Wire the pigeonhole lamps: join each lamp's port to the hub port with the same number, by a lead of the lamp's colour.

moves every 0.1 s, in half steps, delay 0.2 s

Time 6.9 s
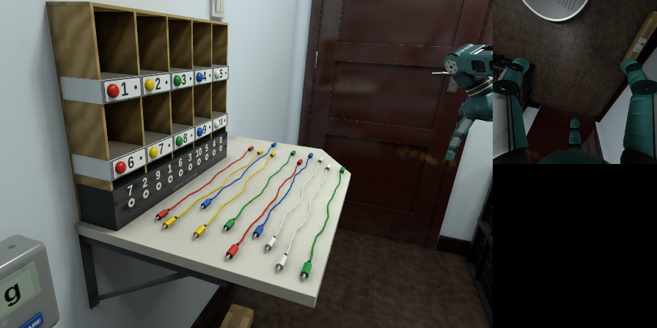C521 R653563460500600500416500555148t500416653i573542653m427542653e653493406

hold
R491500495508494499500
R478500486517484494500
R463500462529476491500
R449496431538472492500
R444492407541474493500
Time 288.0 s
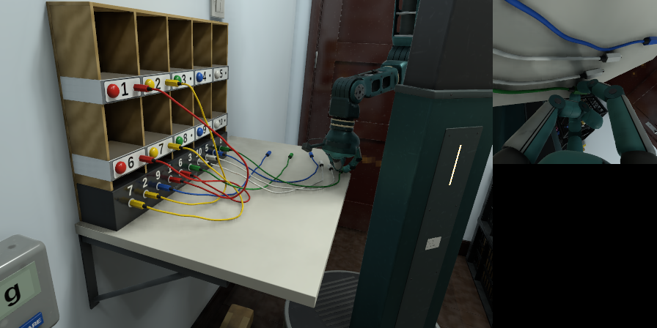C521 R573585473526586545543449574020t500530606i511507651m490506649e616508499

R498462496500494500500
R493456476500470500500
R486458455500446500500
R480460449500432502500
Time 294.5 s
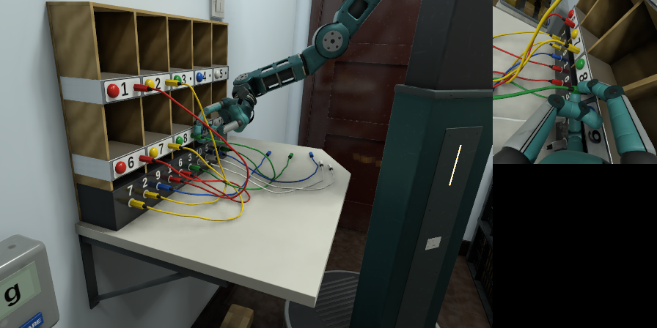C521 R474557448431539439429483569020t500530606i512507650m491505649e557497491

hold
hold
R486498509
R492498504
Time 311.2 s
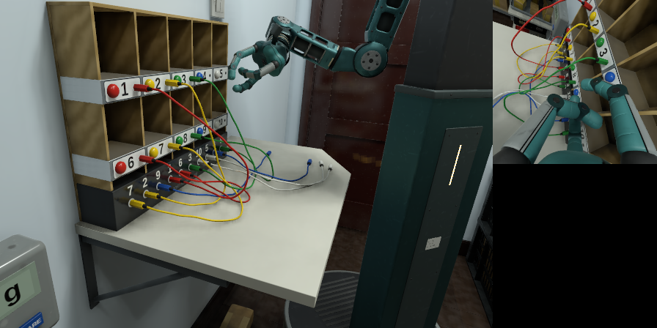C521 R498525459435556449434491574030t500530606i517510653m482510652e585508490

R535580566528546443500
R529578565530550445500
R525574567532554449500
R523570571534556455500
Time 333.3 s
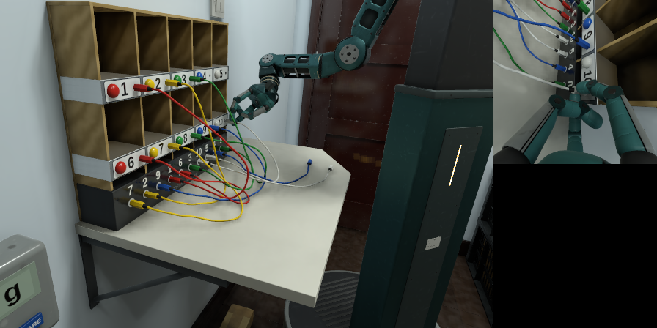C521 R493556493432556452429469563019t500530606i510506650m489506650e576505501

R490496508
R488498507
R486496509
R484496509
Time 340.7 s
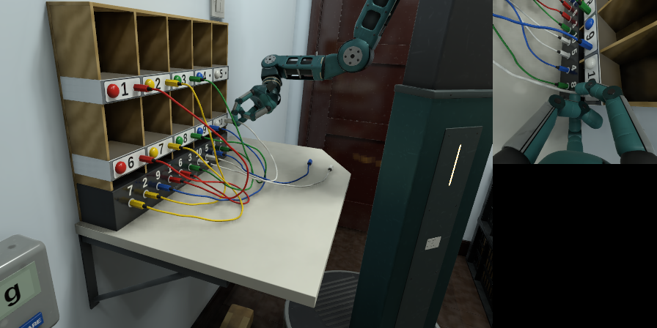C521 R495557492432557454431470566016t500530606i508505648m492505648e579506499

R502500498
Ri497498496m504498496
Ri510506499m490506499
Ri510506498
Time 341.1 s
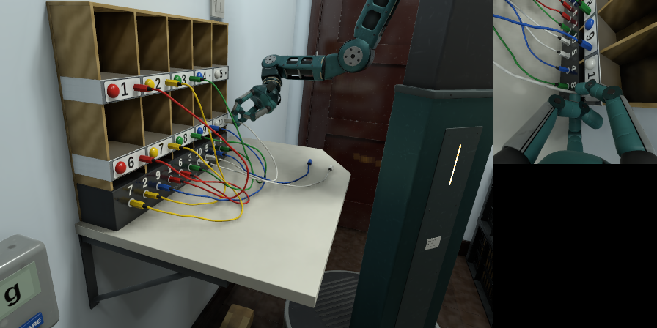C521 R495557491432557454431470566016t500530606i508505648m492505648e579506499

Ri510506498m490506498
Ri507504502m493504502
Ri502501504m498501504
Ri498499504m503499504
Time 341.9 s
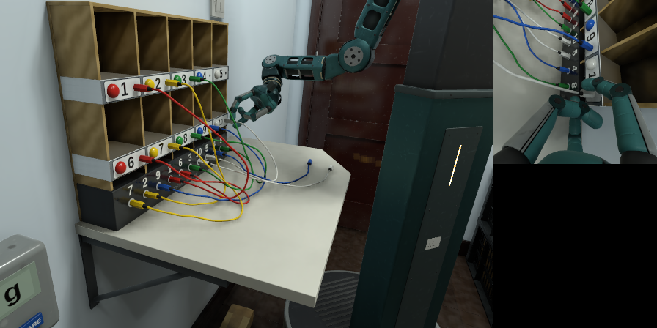C521 R495557491432557454430470566031t500530606i518510652m482510652e579506499

hold
R522486509
R545470514502504498500
R562462501511518486500
R571458483515532477500
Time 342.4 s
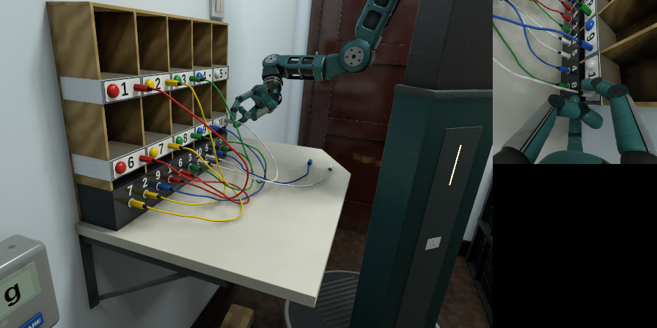C521 R497556492432557454430470565030t500530606i517510652m483510652e581507499

R577462475517542469500
R583478478518550459500
R585492482516554453500
R579500487516558451500
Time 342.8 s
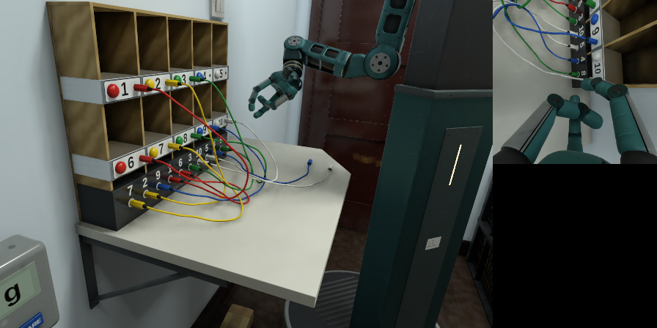C521 R512548491435572475441473576030t500530606i517510652m483510652e598510489

R574508491518558451500
R572520493518556449500
R568534493520558451500
R560548495526560455500
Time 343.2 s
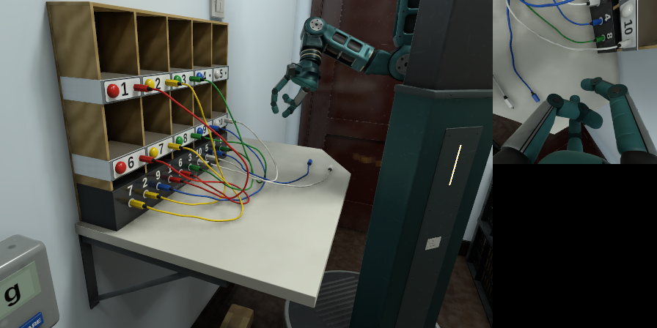C521 R530548488462592509469478593030t500530606i517510652m483510652e609510486

R552566494532560463500
R540586494537560478500
R532592495536552492500
R524578497528534501500
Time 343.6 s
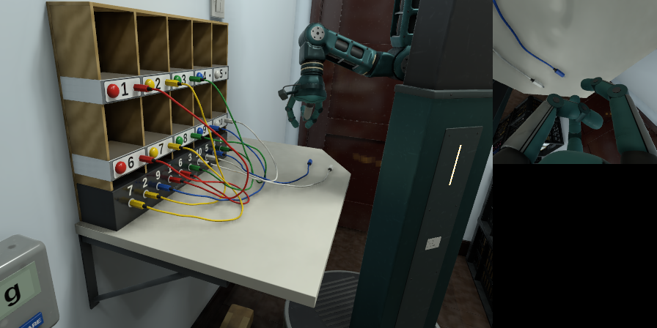C521 R545559488503593535502465593030t500530606i517510652m483510652e609510488

R518554497518518505500
R510524498508508504500
R502506500502502502500
R500500500
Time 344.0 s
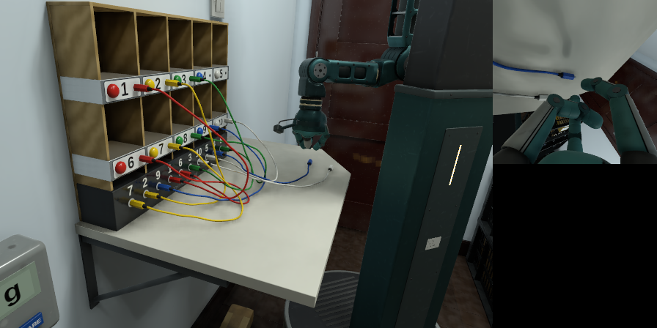C521 R551575488518583553526445579030t500530606i517510652m483510652e608510490

hold
R500506498498498500500
R502522496492494502500
R502534496490492504500
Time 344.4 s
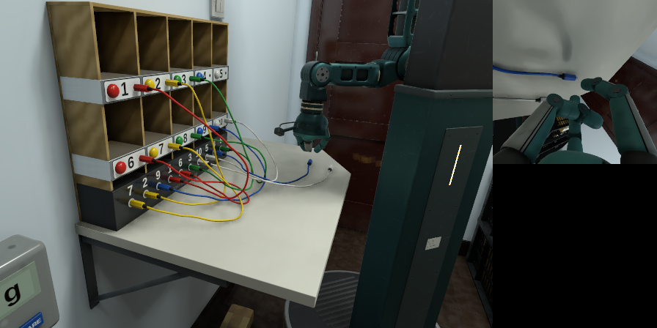C521 R551576487518583553527444578030t500530606i517510652m483510652e608510490

R502540498494494502500
R500534500
R498524500
R498512498
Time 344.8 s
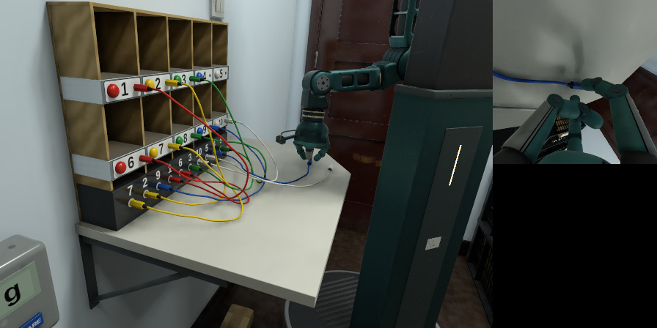C521 R552583487515585550524448582030t500530606i517510652m483510652e610510490

R500504500
R500502500
Rm501499500
hold
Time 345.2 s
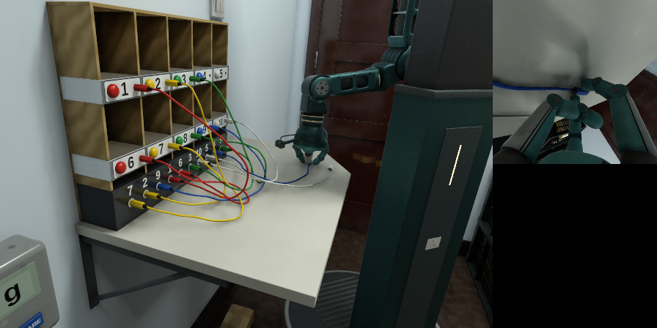C521 R551585487514586550524448582030t500530606i517510652m483510652e609510490

Ri499499500
R500498500m502499501
Ri499499501
Ri501500500m500500499
hold
Rm499501499
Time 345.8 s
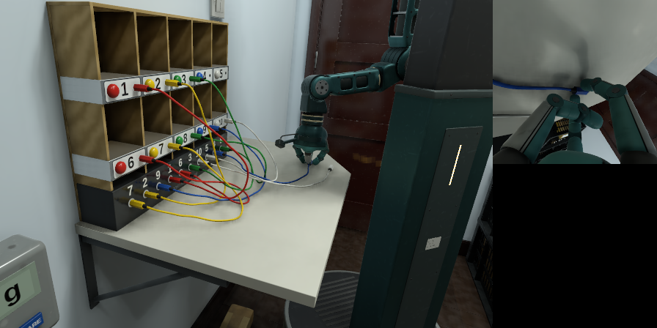C521 R551585487514586550524448582029t500530606i517510653m484510653e609510490

R500498500
Ri485491496m516491495
Ri479488487m521488488
Ri479488486m521488487
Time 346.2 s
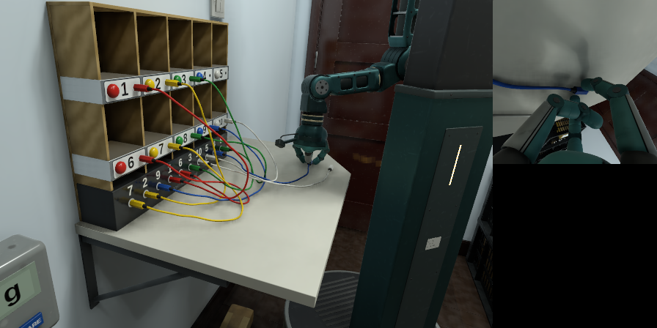C521 R551585487514586550524448582030t500530606i517510652m483510652e609510490

Ri479488485m521488485
Ri479488485m521488485
hold
hold
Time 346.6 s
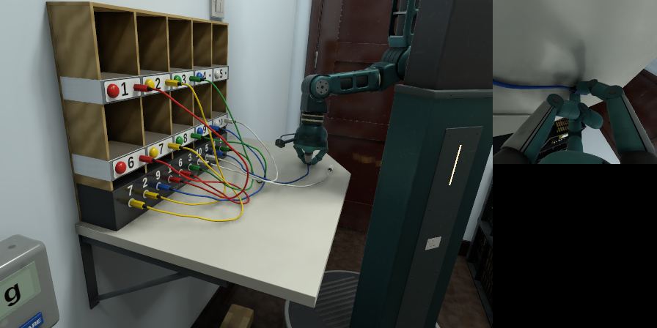C521 R551585487514586550524448582020t500530606i511506650m490506650e609510490

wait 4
R500494500
R500478500500498500500
R502462494500492500500
R503462474500468504500
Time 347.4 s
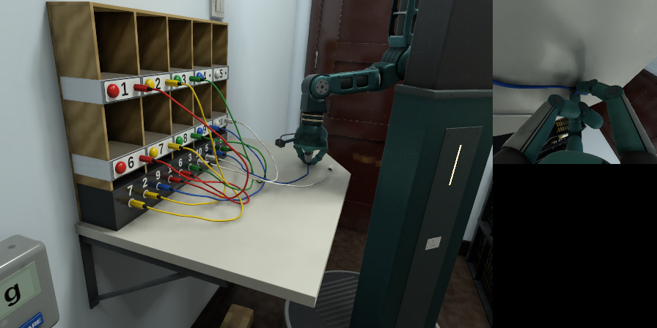C521 R551585487514586550524448582020t500530606i511506650m490506650e609510490

R504466454500442506500
R502466444502428506500
R498462446504422508500
R492456452506422510500
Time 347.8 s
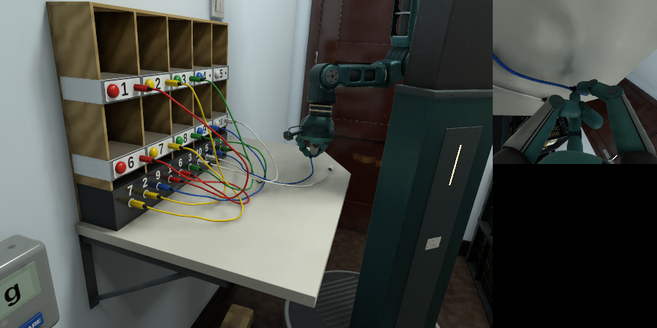C521 R551577481500586551505449586019t500530606i511506650m490506650e613509492

R484448457509424512500
R472436461513426515500
R462422464513428519500
R451406472511430522500
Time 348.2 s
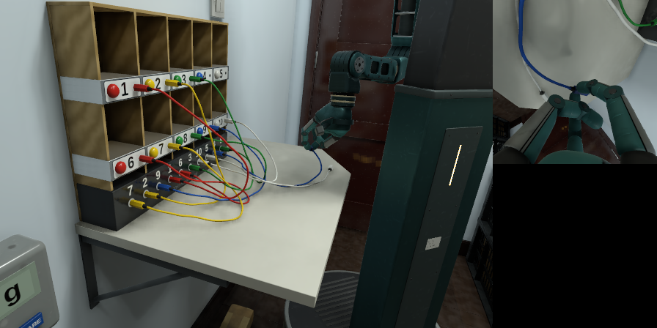C521 R549567470464582545461443573019t500530606i511506650m490506650e615508498

R443398478505436524500
R435398483493446524500
R425404485481456523500
R412418490467466519500
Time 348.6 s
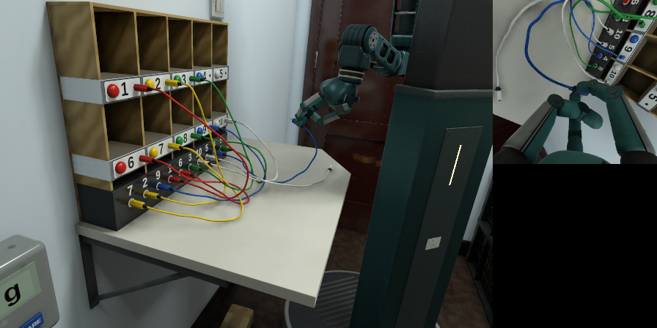C521 R538547463433571523441431541019t500530606i511506650m490506650e615508499

R400434498455476514500
R395452509444486508500
R395468523438492501500
R399474532432492497500
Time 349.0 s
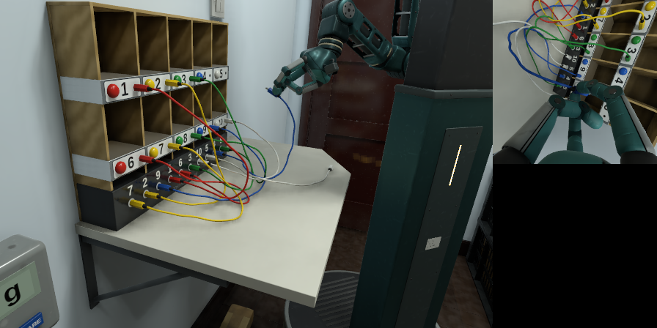C521 R519528460422561487440432542019t500530606i511506650m490506650e611509490

R406476534428492493500
R427478531436492491500
R449480524450494494500
R471486515470498497500
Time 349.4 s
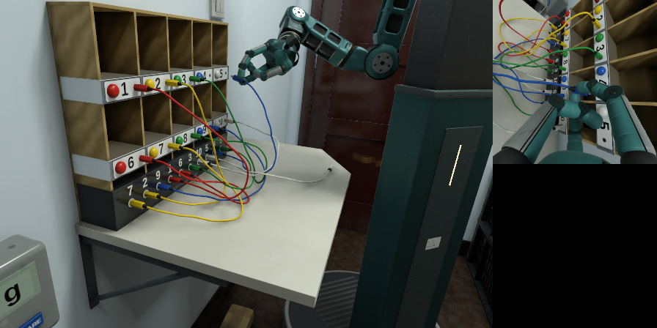C521 R497522465425548454435461566019t500530606i511506650m490506650e590509490

R490494506488500497500
hold
hold
hold
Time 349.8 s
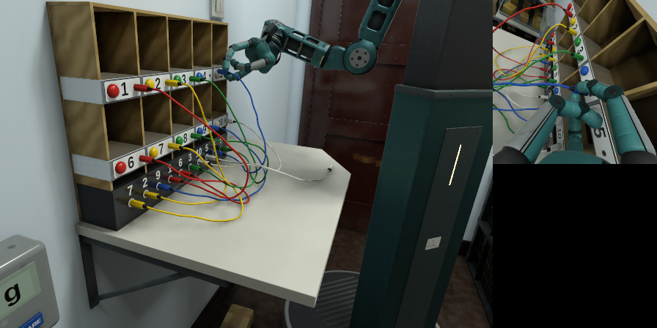C521 R489518468428537442432481571019t500530606i511506650m490506650e580507494

hold
R488518503484494507500
R478530507467490515500
R478522511476492511500
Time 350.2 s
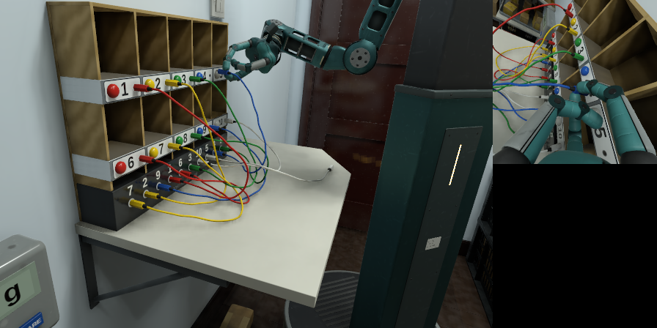C521 R489518468428538442432481571019t500530606i511506650m490506650e580507494

R482506509
R486500507
R490498510
R492498510500502500500
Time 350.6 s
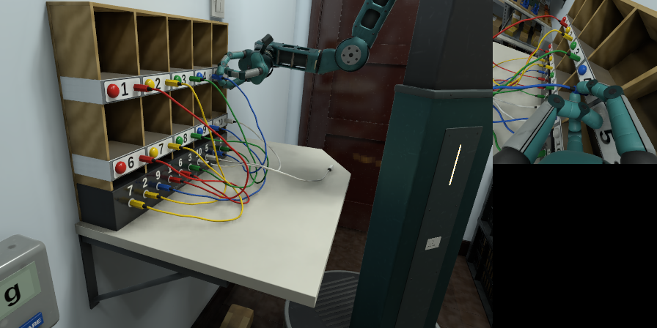C521 R485522470429522433429487570019t500530606i511506650m490506650e575505497

R492500506
hold
hold
R492500506
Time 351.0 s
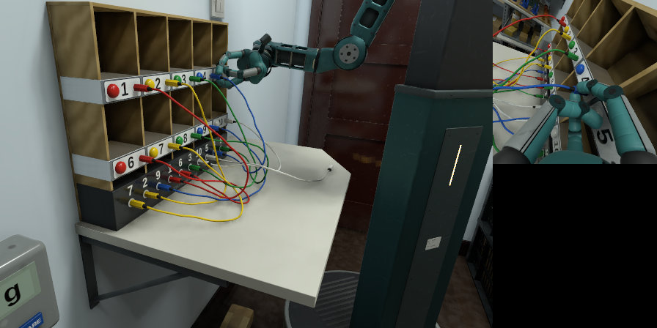C521 R484522470430522433429487570019t500530606i510506650m490506650e574505498

R490500508
R490498508
R488498509
R488500507
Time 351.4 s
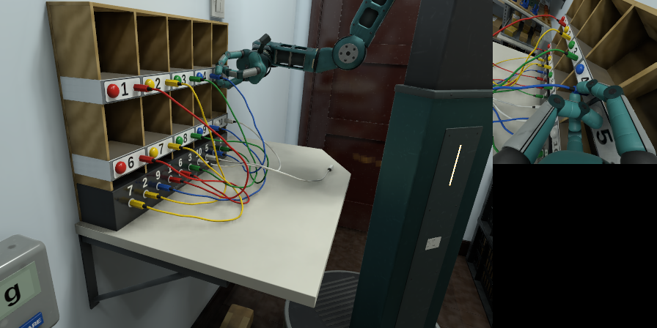C521 R484522470430522432429487569019t500530606i510506650m490506650e573505498

R488502505
hold
hold
R486500507
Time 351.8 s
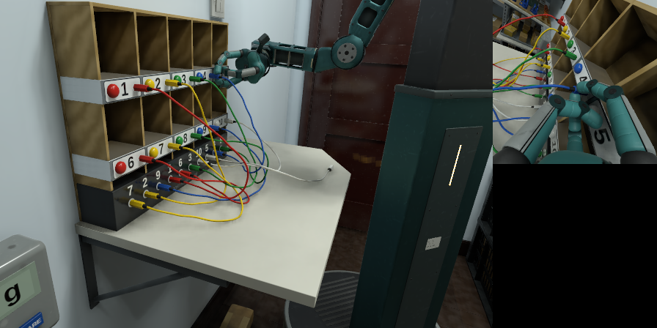C521 R483522471430522432429487569019t500530606i511506650m490506650e573504499

R484500509
R482502509
R480502507
R482502507
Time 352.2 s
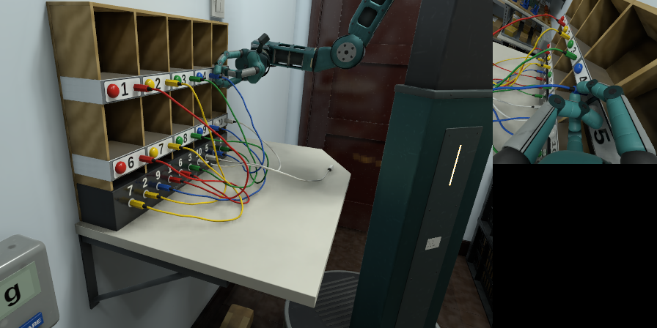C521 R483522471430522432429487569019t500530606i511506650m490506650e572504499

R486502505
R492502502
R498502500
R500502498
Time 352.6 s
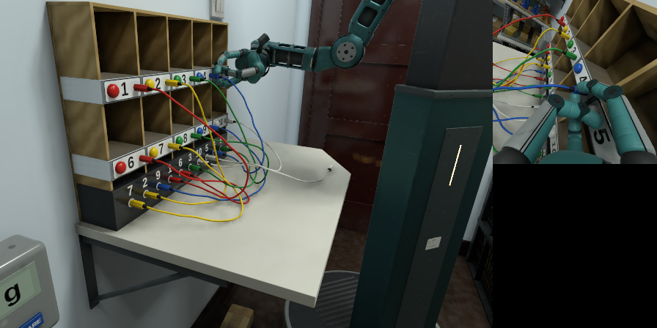C521 R483522471430522432429487569019t500530606i511506650m490506650e572504499

hold
hold
Ri510506499m489506498
Ri510506498
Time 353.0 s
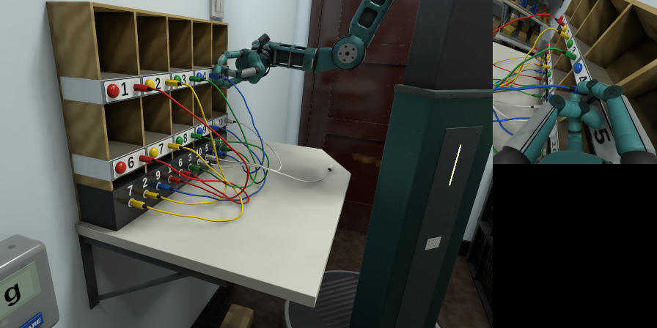C521 R483522471429522433430487570019t500530606i511506650m490506650e573505498

Ri510506498
Ri508505501m492505502
Ri501500503m499500503
Ri497498504m502499504
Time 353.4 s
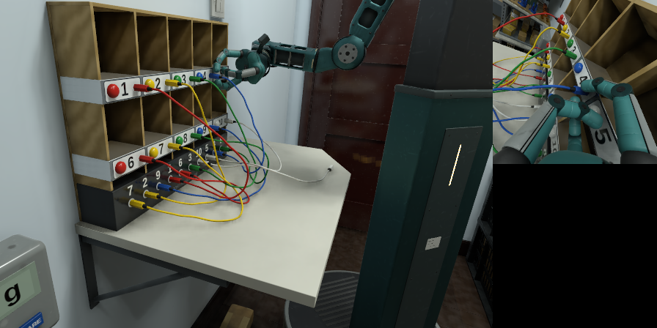C521 R483522471429523433430487570032t500530606i519511648m482511648e573505498

Rm504498503
hold
hold
hold
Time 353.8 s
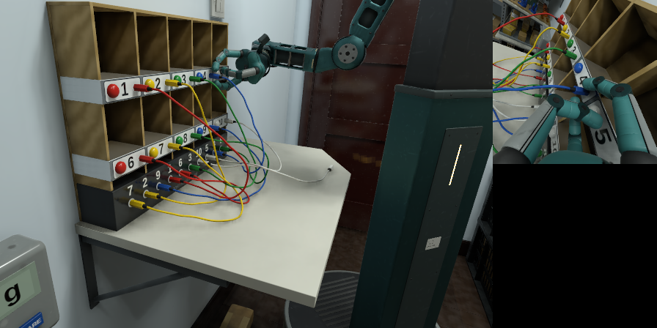C521 R483522471429523433430487570033t500530606i519511652m481511652e573505498

R521494515
R547490528504504498500
R570496537517514487500
R584504540529528473500
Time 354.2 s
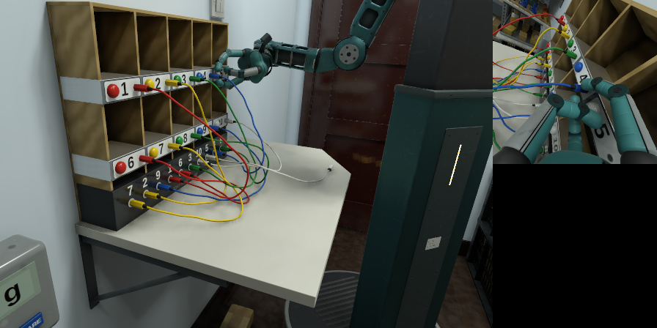C521 R486521473429523434430487570030t500530606i518510652m482510652e575505498

R591516528536536462500
R589530514538540454500
R590532500540540452500
R595524488540540454500
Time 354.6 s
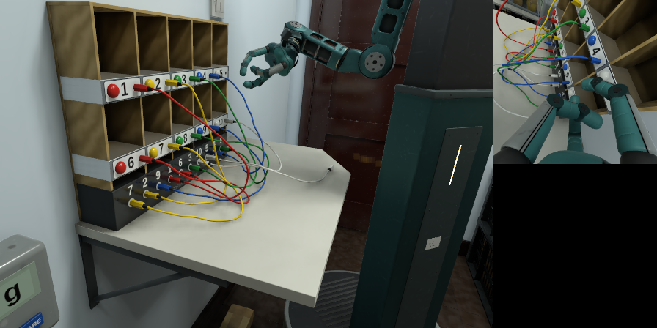C521 R505525481426552458443484581031t500530606i517510652m482510652e592509492

R603512472534536459500
R610506459528528463500
R608520455524520463500
R602542460524516459500
